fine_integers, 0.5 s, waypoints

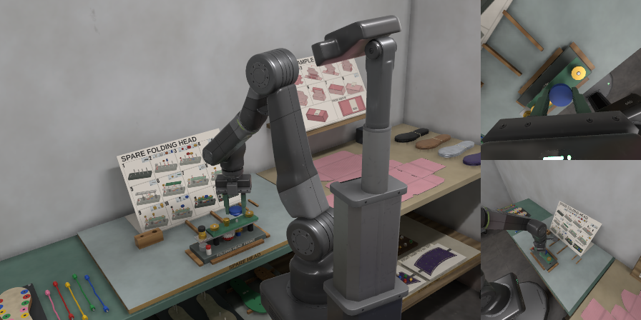R 420 90 936, 0 0 -100, -48 -88 0, 42. Base. Camera -876 551 1699, 86 -33 -39, -38 -92 -7
42019,9035,93575,-30398,7838,60,4229,0,0,0

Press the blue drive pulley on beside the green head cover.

41931,8904,93045,-30407,7931,-28,3236,20,-14,-1
